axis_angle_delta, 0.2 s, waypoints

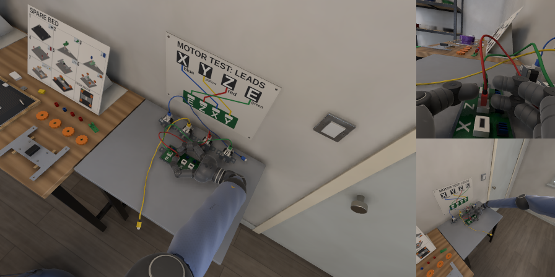R 874 -324 42, 4 99 -11, 100 -3 7, 17, tips 0 -21 159, 15 19 160, -15 19 160. Base. Camera 493 -522 838, 54 12 -83, 43 -89 15

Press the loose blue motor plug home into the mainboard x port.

position: 0.0 0.0 0.0; rotation: 0.45 -0.89 -0.12 0.1; gripper: 1.8; thumb: 0.0 0.0 0.0; index: 0.0 0.1 0.0; middle: 0.0 0.1 0.0
base: 0.0 0.0 0.0
